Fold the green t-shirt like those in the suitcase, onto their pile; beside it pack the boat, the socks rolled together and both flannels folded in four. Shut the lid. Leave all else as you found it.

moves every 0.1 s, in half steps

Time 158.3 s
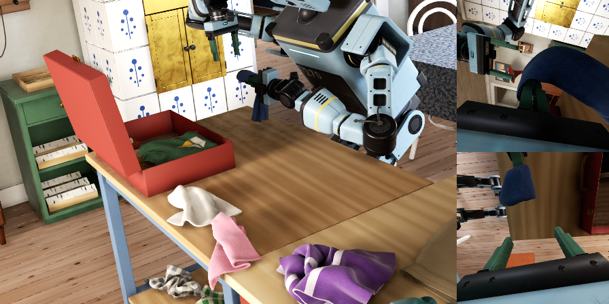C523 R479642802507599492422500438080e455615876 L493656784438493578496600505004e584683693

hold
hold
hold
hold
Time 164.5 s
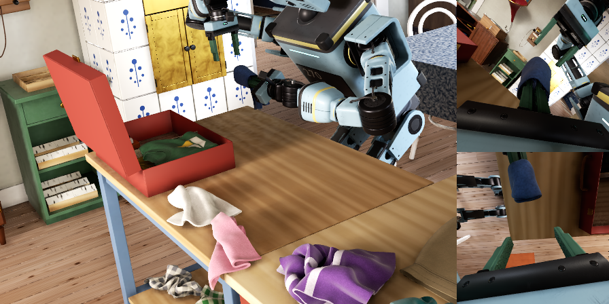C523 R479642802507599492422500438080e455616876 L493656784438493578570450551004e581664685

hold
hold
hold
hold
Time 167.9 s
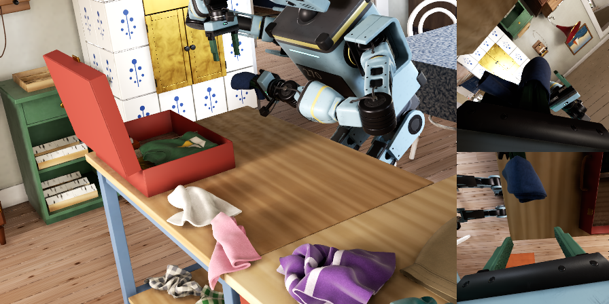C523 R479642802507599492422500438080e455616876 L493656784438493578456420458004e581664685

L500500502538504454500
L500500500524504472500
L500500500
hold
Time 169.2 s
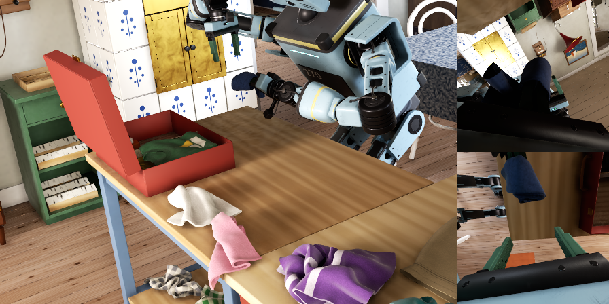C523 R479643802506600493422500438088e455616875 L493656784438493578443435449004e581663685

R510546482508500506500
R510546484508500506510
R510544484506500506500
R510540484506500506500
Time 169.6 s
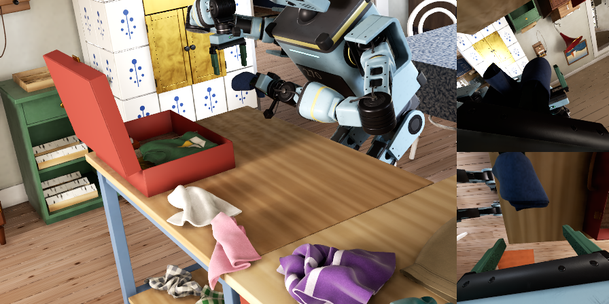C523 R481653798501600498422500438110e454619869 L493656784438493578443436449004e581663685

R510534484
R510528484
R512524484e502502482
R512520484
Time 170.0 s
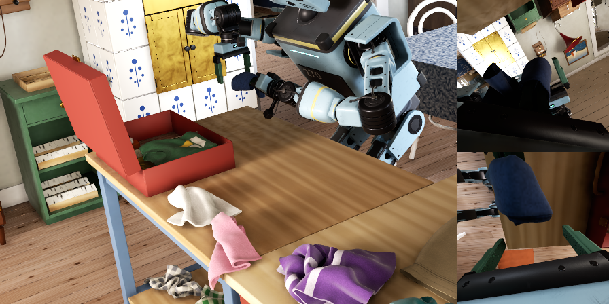C523 R483660795500600500422500438110e454620865 L493656784438493578443436449004e581663685

R512518484
R514516484
R514512484
R514506482
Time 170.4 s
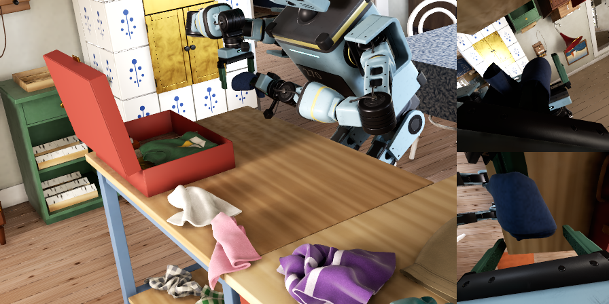C523 R486663791500600500422500438110e455621861 L493656784438493578443436449004e581663685

R516504480
R516502480
R516502480
R516502482
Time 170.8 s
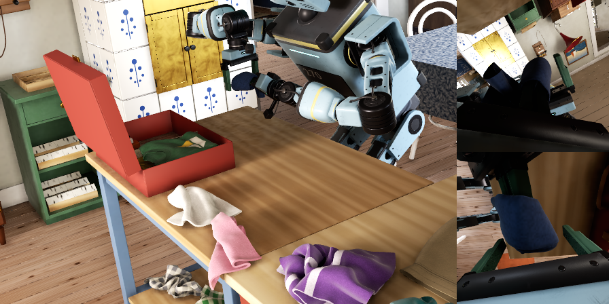C523 R490664787500600500422500438110e456621855 L493656784438493578443436449004e581663685

hold
R502500496
hold
hold
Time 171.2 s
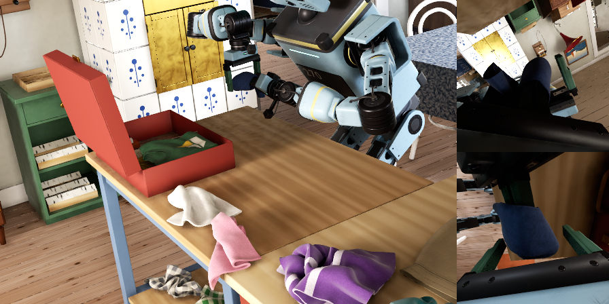C523 R491664785500600500422500438110e456621854 L493656784438493578443436449004e581663685

R502500502500500500483
R504500502500500500467
hold
R502500500500500500467
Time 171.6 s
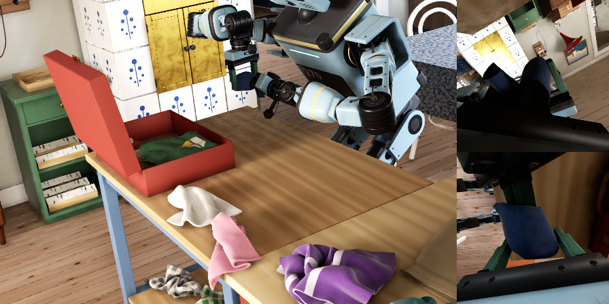C523 R491664786500600500422500438079e456621854 L493656784438493578443436449004e581663685

R504500500
hold
hold
R500500500500500500490
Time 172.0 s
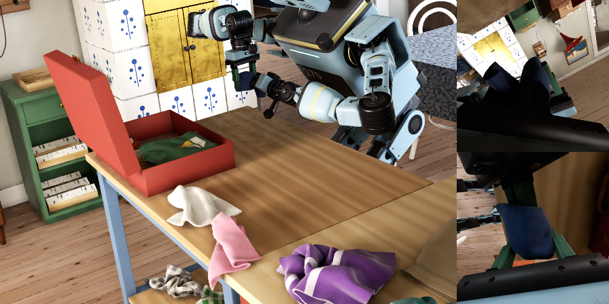C523 R492664786500600500422500438054e456621853 L493656784438493578443436449004e581663685

R500500500500500500490
R500500500500500500490
R500500500500500500490
R500500500500500500492
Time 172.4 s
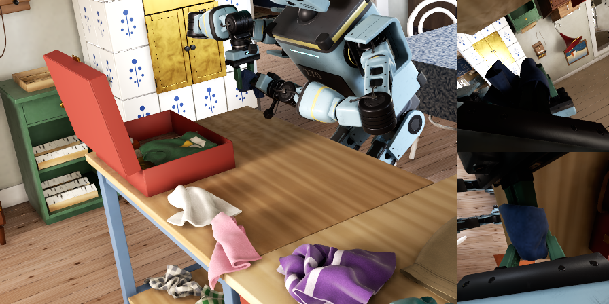C523 R492664786500600500422500438041e456621853 L493656784438493578443436449004e581663685

hold
hold
hold
R500500500500500500490
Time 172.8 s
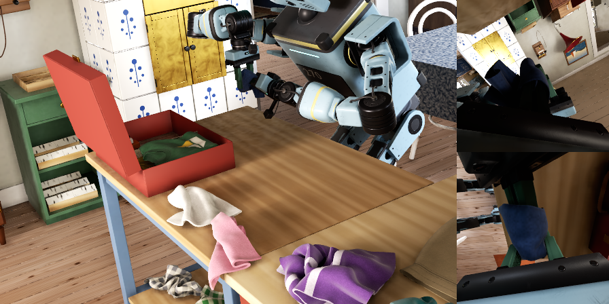C523 R492664786500600500422500438035e456621853 L493656784438493578443436449004e581663685

R500500500500500500490
R502500498500498500490
R502500498500498500490
R502500498500500500490
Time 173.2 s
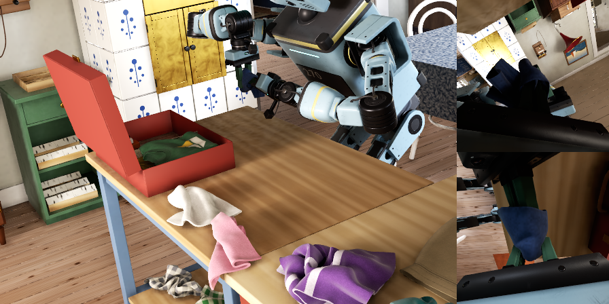C523 R491664786500600500422500437023e456621854 L493656783438493578443436449004e581663685

R504500498500500500490
hold
hold
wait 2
R502498500 L498500504500500500510
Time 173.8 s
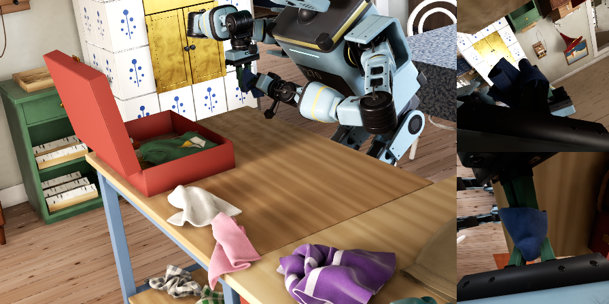C523 R491664786499600500422500437021e456621854 L493656783438493578443436449004e581663685

R500498502 L498500504500500500509
R498500502
hold
hold
R498498500
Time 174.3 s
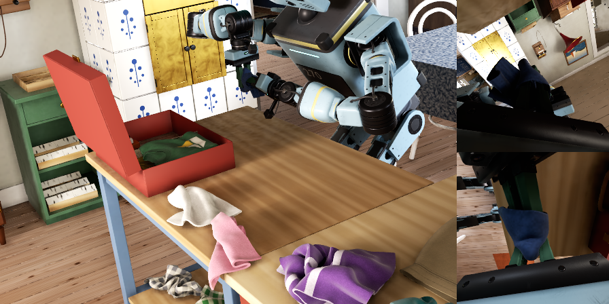C523 R491664787500600500422500437019e456621854 L493656784438493578443436449011e581663685

R494498506
R490498512
R486498516
R486498516
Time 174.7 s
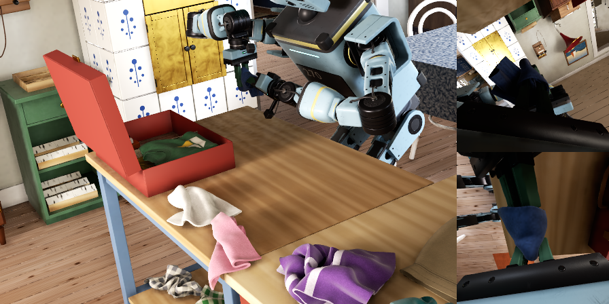C523 R489664789500600500422500437017e455621857 L493656784438493578443436449012e581663685

R486498516
R488498516e498494520
R488498516
R488498516
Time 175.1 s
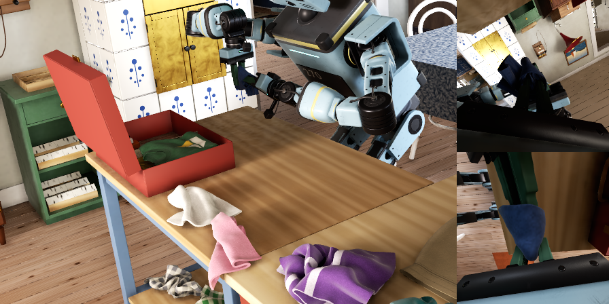C523 R487663792500600500422500437017e455621861 L493656784438493578443436449013e581663685

R488500516
R486500514
R488498514
R488498516
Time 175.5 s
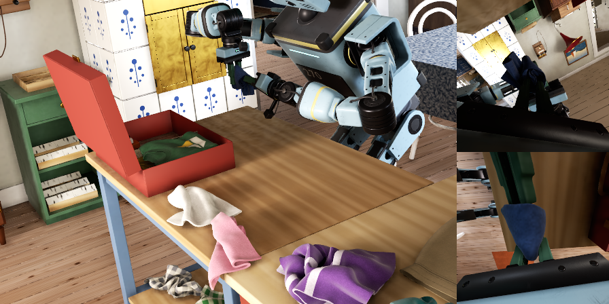C523 R484663796500600500422500437017e454622865 L493656784438493578443436449013e581663685

R488498516
R488498516
R488498516
R488498514
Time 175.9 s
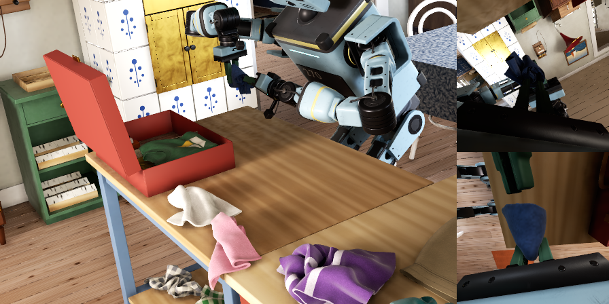C523 R481663799500600500422500437017e453622870 L493656784438493578443436449013e581663685

R492500508
hold
R500500500
hold
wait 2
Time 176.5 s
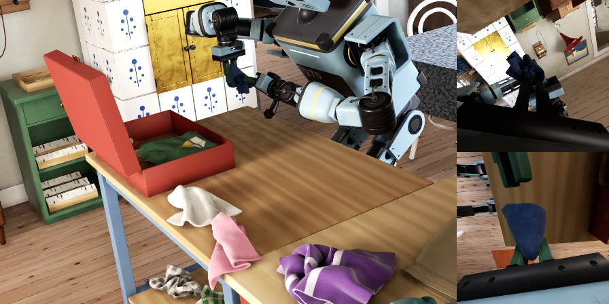C523 R480662800500600500422500437017e453623871 L493656784438493578443436449013e581663685

hold
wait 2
R480494488500492498496
R462488474500484498504
R454488468500480500500e502496482
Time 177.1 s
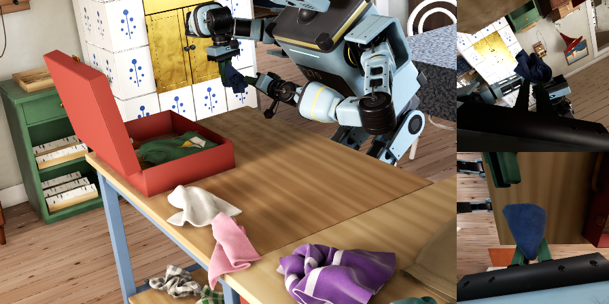C523 R475661797501600500427501431015e453623869 L493656784438493578443436449013e581663685

R454488468500480502504e504486486
R458488470500480500500e504488484 L500500500
R460488470498478500500e504492480
R462492470494476502500
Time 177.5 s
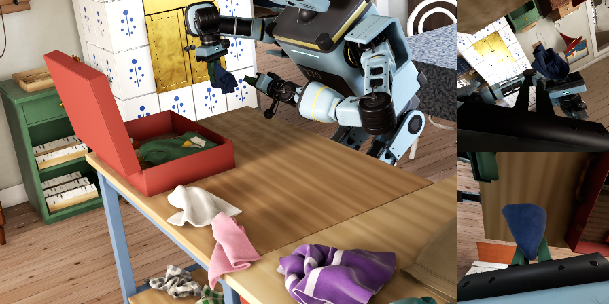C523 R466659790501600500439500421014e454621865 L493656784438493578443436449013e581663685

R466494468490476504500
R468496468486476504500
R470498468486474504500
R472498468486474504500
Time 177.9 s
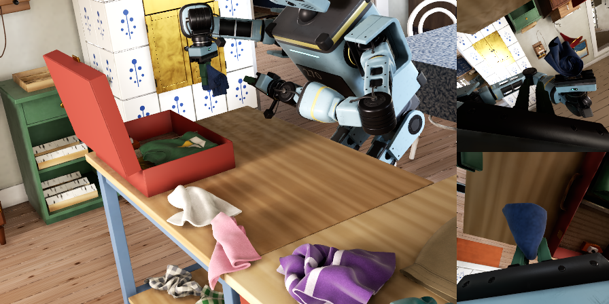C523 R459658783499600490455491411014e454623863 L493656784438493578443436449013e581663685

R472498468486474504500
R472498468486474502500
R472498470486474502500
R474498470486474504500
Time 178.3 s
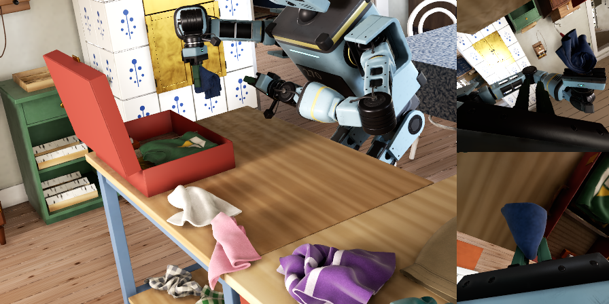C523 R453657777500598480473481406014e453625862 L493656784438493578443436449013e581663685

R474498468488474504500
R474498468488474504500e500504490
R474498468486474502500
R474500470486474502500
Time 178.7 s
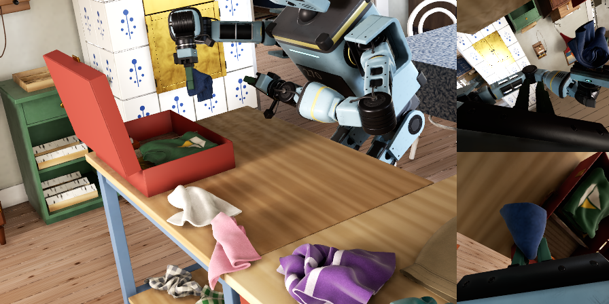C523 R447657770503596471493471405014e454627859 L493656784438493578443436449013e581663685

R474502468486476504500
R474502468484476506500
R474502468482476506500
R474504466482478506500
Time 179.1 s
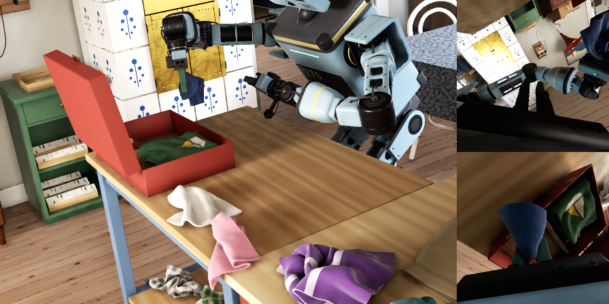C523 R441658763505592461511460409014e454631857 L493656784438493578443436449013e581663685

R474506466482478506500
R476506466480476506500
R476506468480476506500
R476504468480478506500
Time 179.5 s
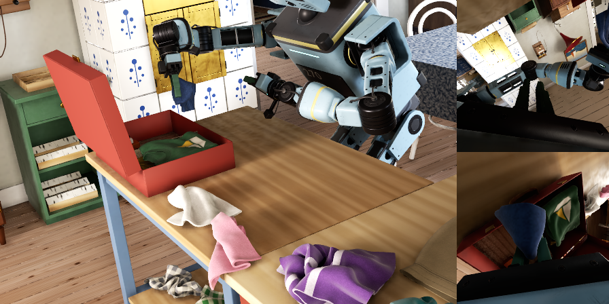C523 R436659756509586449528449419014e454635854 L493656784438493578443436449013e581663685

R476504466482478506500
R478506468482476506500e506512482
R478508468480476506500e506514482
R480510472480478506500
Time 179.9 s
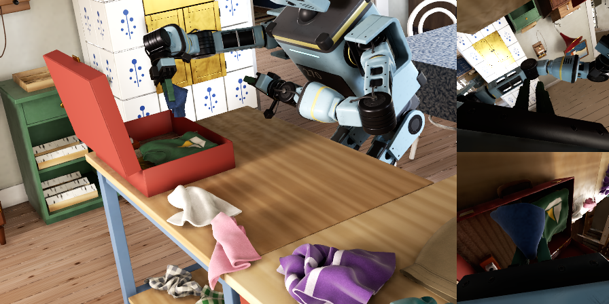C523 R431660749515579440543440433014e455638849 L493656784438493578443436449013e581663685

R484514474482480506500
R486520480490486504500
R488526484
R492532488
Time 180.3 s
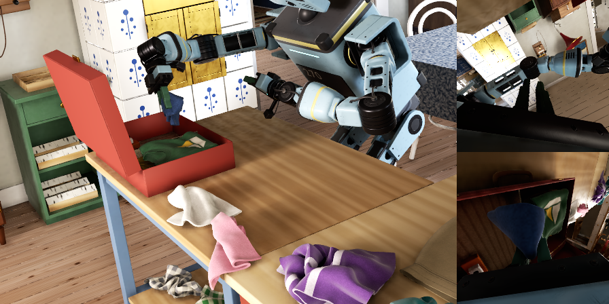C523 R428664745518575437550437440013e456641844 L493656784438493578443436449013e581663685

R494536490
R494538494
R494534494498500500500
R498522496
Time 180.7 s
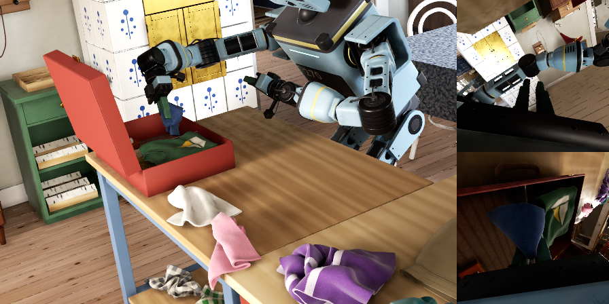C523 R427672743518575436550437440013e457645842 L493656784438493578443436449013e581663685

hold
hold
hold
hold
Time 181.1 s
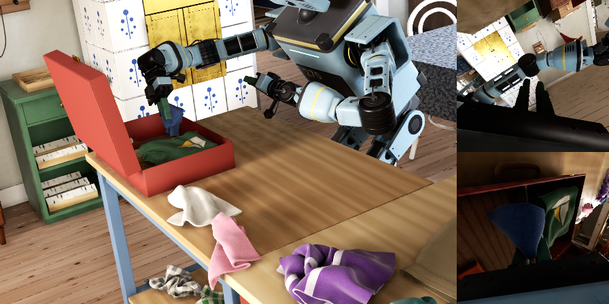C523 R427673743518575436550437440013e457646843 L493656784438493578443436449013e581663685

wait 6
R500508498
R502518498
R502524496
R500526498
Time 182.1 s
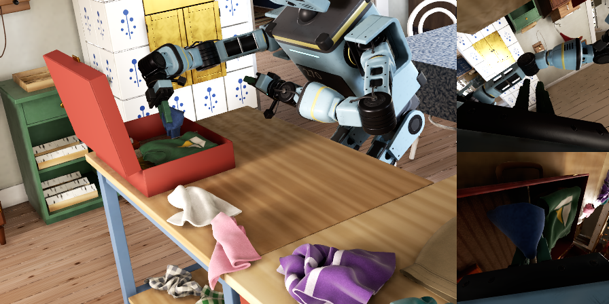C523 R427676743518575436550437440013e457648842 L493656784438493578443436449013e581663685

R500528498
R500528500
R500528500
R498526504e498508506
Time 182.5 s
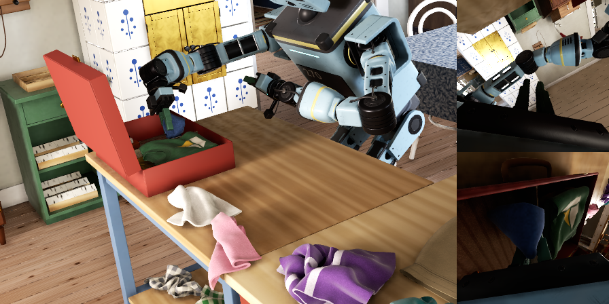C523 R427682743518575436550437440013e458651842 L493656784438493578443436449013e581663685

R496526508
R492524512
R492522514
R490520516
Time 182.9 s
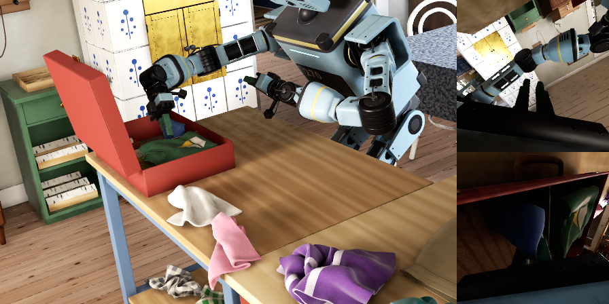C523 R426687745518575436550437440013e457653845 L493656784438493578443436449013e581663685

R492518514
R492516512
R494512512
R494510512
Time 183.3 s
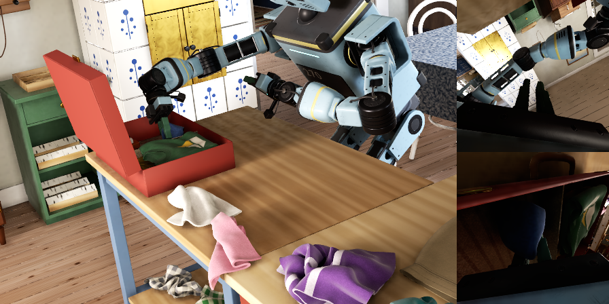C523 R424691748518575436550437440013e457655847 L493656784438493578443436449013e581663685

R494510512
R494508510
hold
hold
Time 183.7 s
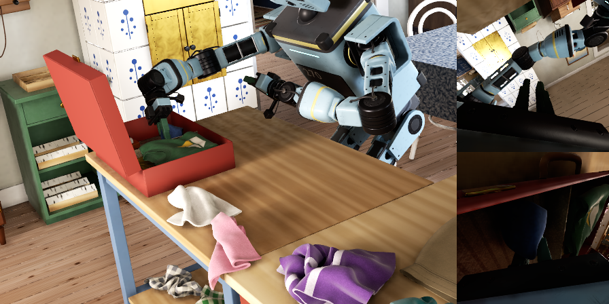C523 R423692750518575436550437440013e457656848 L493656784438493578443436449013e581663685

hold
R502498498500500500510
R504496496500500500513
R506494494
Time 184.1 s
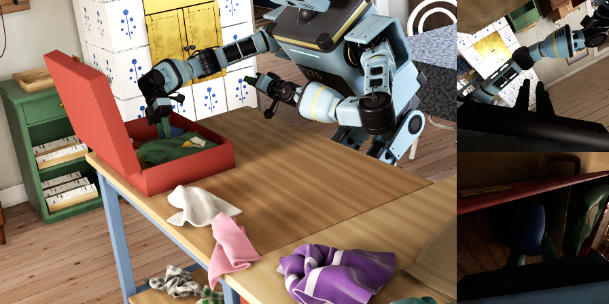C523 R423692749518575436550437440027e457656848 L493656784438493578443436449013e581663685

R504494494500500500509
R504494494
R504494494500500500509
R504494494
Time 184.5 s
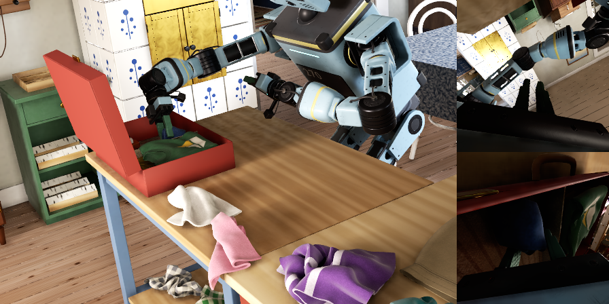C523 R425691748518575436550437440045e457656847 L493656784438493578443436449013e581663685

R502494494
R494496494
R486496490
R482496488
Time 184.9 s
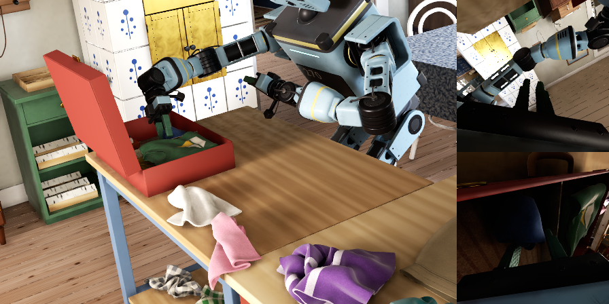C523 R424690747518575436550437440045e458654844 L493656784438493578443436449013e581663685

R482498488
R482498490
R482494490
R488482494
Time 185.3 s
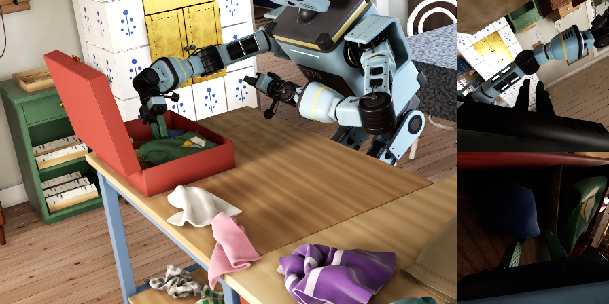C523 R420689744518575436550437440045e460651837 L493656784438493578443436449013e581663685

R496470500
R496462502
R496460502
R498462502
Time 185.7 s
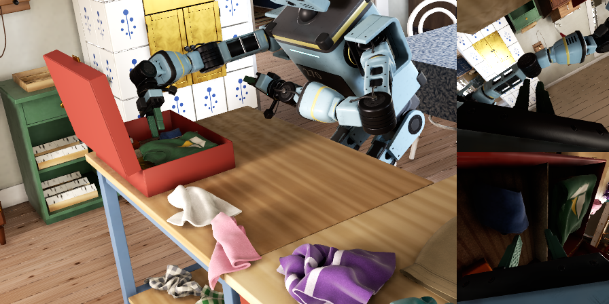C523 R418683744518575436550437440045e460647836 L493656784438493578443436449013e581663685

R500460502502502500500
R506458508508510500500
R514454512516518502500e484470530
R516456516520524502500e486464530
